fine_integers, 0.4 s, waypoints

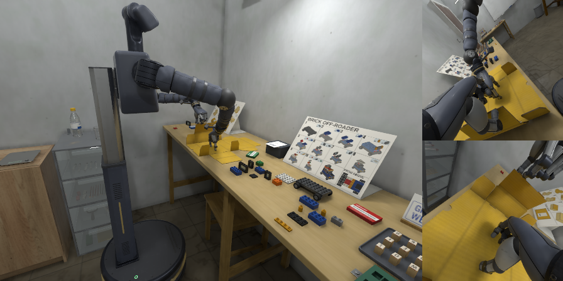R 489 15 17, 1 1 -100, 4 100 1, 42, tips 16 2 124, 16 73 125, 6 44 73, -10 41 65, -21 40 59. L 449 143 141, 3 -19 -98, -9 98 -19, 21, tips 17 -22 106, 17 -72 107, 6 -44 74, -10 -40 66, -21 -39 60. Base. Camera -94 -1082 477, 44 84 -32, 89 -45 3
48899,1550,1680,618,31320,149,4172,1558,187,12442,1566,7349,12477,619,4369,7306,-966,4069,6476,-2146,3962,5883,44934,14284,14061,-1411,31051,-2926,2136,1712,-2154,10572,1672,-7223,10736,615,-4356,7411,-980,-3985,6627,-2128,-3926,5976,0,0,0

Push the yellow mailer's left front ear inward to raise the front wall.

48536,1232,-759,539,31422,7,4797,1523,382,12483,1481,8943,12590,620,4376,7248,-968,4068,6478,-2125,3963,5896,42445,14841,13925,-1426,31070,-2754,2141,1728,-2169,10576,1599,-7224,10760,617,-4350,7408,-982,-4043,6595,-2101,-3927,5978,-1,0,2
